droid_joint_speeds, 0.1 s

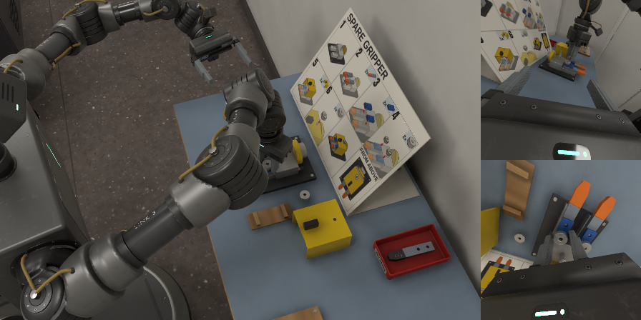R joints 112 1 -118 75 -69 28 135, 586 -55 69, 0 0 -100, -48 88 0, 32. L joints 63 49 -55 77 -49 50 -130, 613 223 121, 10 -99 -12, -99 -10 5, 110. Torso joints 636. Base. Camera 263 -701 1190, 20 51 -84, 90 -43 -5

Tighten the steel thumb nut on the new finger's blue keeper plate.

[0.14, -0.03, -0.33, 0.13, 0.40, 0.15, -2.02, 0.71, 0.00, -0.01, -0.01, -0.01, 0.00, 0.00, -0.01, 0.00, 0.002, 0.000, 0.000, 0.00]
